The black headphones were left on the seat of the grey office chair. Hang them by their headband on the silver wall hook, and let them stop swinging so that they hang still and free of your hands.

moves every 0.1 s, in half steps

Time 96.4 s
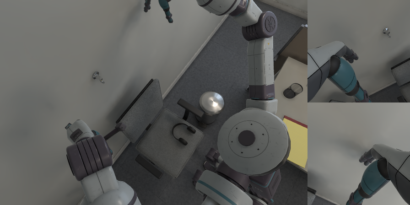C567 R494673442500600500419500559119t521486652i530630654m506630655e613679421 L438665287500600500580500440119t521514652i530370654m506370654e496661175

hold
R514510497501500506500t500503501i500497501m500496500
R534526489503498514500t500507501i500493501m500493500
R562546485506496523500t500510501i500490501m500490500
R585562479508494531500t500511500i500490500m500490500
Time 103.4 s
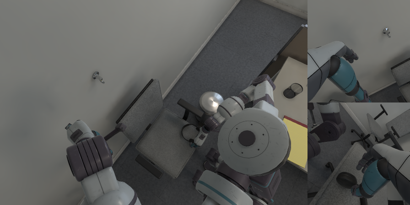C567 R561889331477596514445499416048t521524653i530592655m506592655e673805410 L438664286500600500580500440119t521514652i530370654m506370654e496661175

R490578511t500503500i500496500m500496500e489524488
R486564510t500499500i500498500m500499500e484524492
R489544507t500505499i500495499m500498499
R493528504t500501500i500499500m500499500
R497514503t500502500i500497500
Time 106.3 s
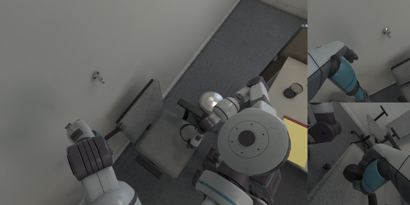C567 R551882327480597513448500414027t522537653i529585654m506583654e665810410 L438665286499600500580500440119t521514652i530370654m506370654e496661175

R421416472492484477500
R411422483497478480500
R407426490501474487500
R404428497505474495500
R404428503505476497500
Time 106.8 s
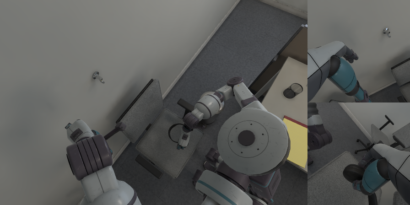C567 R529863324488599509466505406027t522537653i529585654m506583654e631817414 L438665287499600500580500440119t521514652i530370654m506370654e496661175

R408424504508478500500
R412420503509478504500
R417416498511480510500e388472505
R424412494512484514500e396468503
R433408488513486518500e403466499
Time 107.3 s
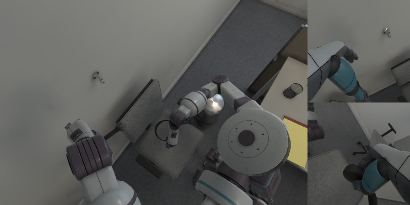C567 R508842324480597515482511402027t522537653i529585654m506583654e602812416 L437665287499600500580500440119t521514652i530370654m506370654e496661175

R440404482515488519500
R445402476516490523500
R448402472515492527500t501529490m500490497
R450402471513494530500
R450402471513496530500
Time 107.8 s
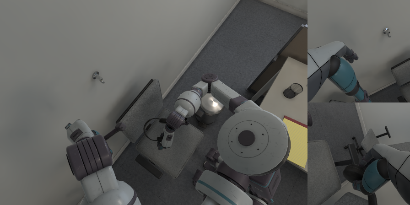C567 R494820319460589523486519403027t522537653i529585654m506582654e580803415 L437665287499600500580500440119t521514652i530370654m506370654e496661175

R450404473516496531500
R446406474516496533500
R445406476515498535500
R443406477513498536500
R444408481513498538500
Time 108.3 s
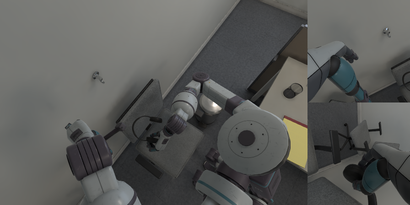C567 R479795314437571532482527405027t522537653i529585654m506582654e562793411 L437665287499600500580500440119t521514652i530370654m506370654e496661175

R441410488513500538500
R440412492512500540500
R438412499512502540500
R440416507510502541500
R442418514510502541500
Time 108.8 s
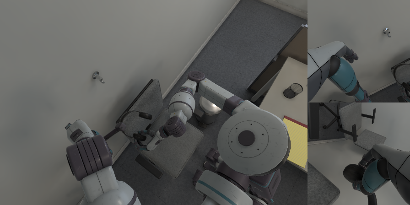C567 R461769313417539540470529409027t522537653i529585654m506582654e552784408 L437665286500600500580500440119t521514652i530370654m506370654e496661175

R444420522508504541500t500529489
R443422528508504541500
R447424536506506542500
R449426543506506542500
R453426551504508542500
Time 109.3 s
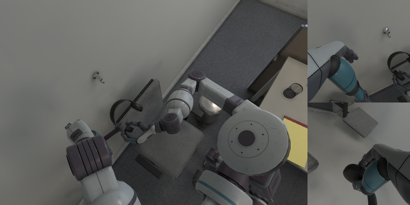C567 R447748322411507545457521412027t522537653i529585654m506582654e552783409 L437665287500600500580500440119t521514652i530370654m506370654e496661175

R454428557504508540500
R458430562504510540500
R462432565501510539500
R470438563500510533500
R476446555496510526500e508514500
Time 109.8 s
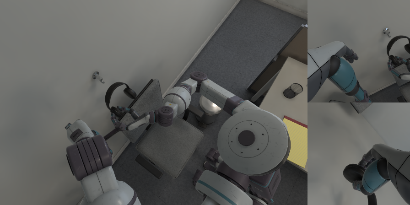C567 R438729338418480553445506417027t522537653i529585654m506582654e556788410 L437665287500600500580500440119t521514652i530370654m506370654e496661175

R482456544496510517500e501508498
R489468531497506511500t499529489i501480494e501506496
R494482518499504506500e501504498
Re502502501
hold
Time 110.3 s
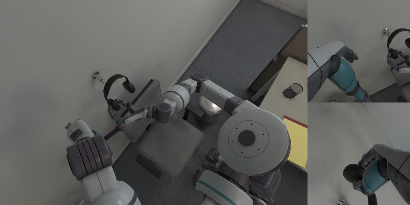C567 R436724344422475557441500419027t522537653i530585654m506583654e556789409 L438665287500600500580500440119t521514652i530370654m506370654e496661175

hold
R485502508
R467504516
R448508525502500500500
R440508531
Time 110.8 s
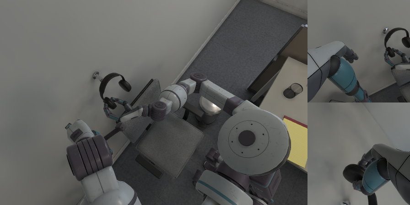C567 R429725347422475557441500419027t522537652i530585654m506583654e556789408 L438665287499600500580500440119t521514652i530370654m506370654e496661175

R437506538502502500500
R440502540
R451500535502500500500
R463500527
R476502518
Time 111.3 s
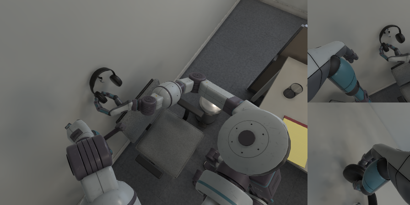C567 R416726356422474557440501420027t522537652i530585654m506583654e553787408 L437665287499600500580500440119t521514652i530370654m506370654e496661175

R484508510
R493514504
R499520502
R500520500
R500518500
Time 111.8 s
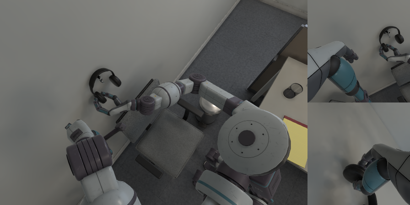C567 R414730357422474557441501419027t522537652i531585654m506583654e554789407 L438665287500600500580500440119t521514652i530370654m506370654e496661175

hold
R502504500
hold
R500500500
Rt500522493i499485496m500491497
Rt500507498i500495499m500497499
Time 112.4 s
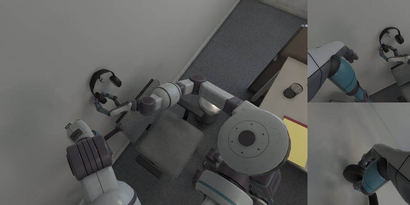C567 R415731357422474557441501420027t521537652i530585654m506583654e554790407 L438665287500600500580500440119t521514652i530370654m506370654e496661175

Rt500499500i500501500m500501500
hold
Rt499500500m500501500
Rt499500500i500500499m500501500
Rt499498500i500502500m500503500
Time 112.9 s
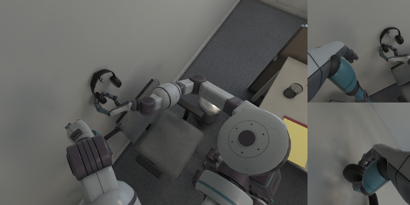C567 R415731357422474557441501420032t522534653i530588654m506585654e554790407 L438665287500600500580500440119t521514652i530370654m506370654e496661175

Rt499491500i500507500m500506500
Rt499490500i500507501m500505500
Rt500494500i500504500
R502502500t501498500m500501500
R511502493t501496500i499503500m500504500
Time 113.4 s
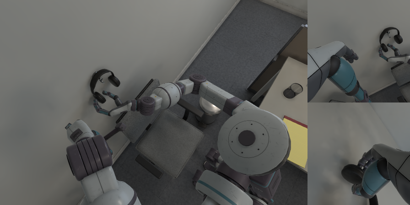C567 R415731357422474557441501419047t521525653i530594654m506591655e554790407 L438665287500600500580500440119t521514652i530370654m506370654e496661175

R523504484t500493500i499507500m500507500e507504504
R540506472t500490500i500510500m500510500
R556508460t500489500i500511500m500511500
R572512447t500488500i500511500m500511500
R582514441t500488500i500510500m500511500
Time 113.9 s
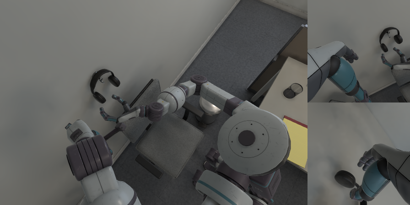C567 R428733347422474557441501419078t521510653i530610655m506606655e557794407 L438665287500600500580500440119t521514652i530370654m506370654e496661175

R581514443t500489500i500510500m500511500
R568512450t500489500i500511500m500511500e506524492
R551508463t500489500i500507501m500511500
R537506474t500489500i500510499m500511500
R519504487t500490499i500508499m500510500
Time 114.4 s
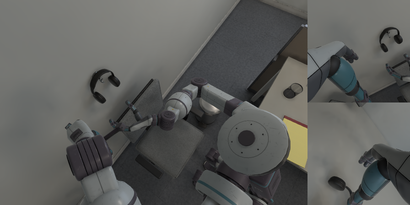C567 R442735337422474557441501419114t521491653i530626654m506624655e559800405 L438665287500600500580500440119t521514652i530370654m506370654e496661175

R507502494t501493499m500508500
hold
hold
hold
hold
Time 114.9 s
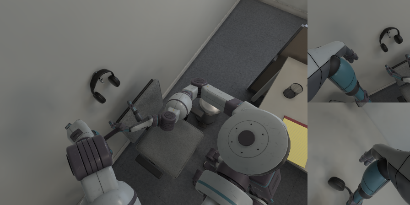C567 R442735336422474557441501419119t522486652i530630654m505630655e559800405 L438665287500600500580500440119t521514652i530370654m506370654e496661175

hold
hold
hold
hold
hold
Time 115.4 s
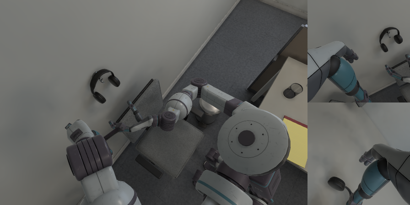C567 R442735336422474557441501419119t522486652i530630654m505630655e559800405 L438665287500600500580500440119t521514652i530370654m506370654e496661175

done
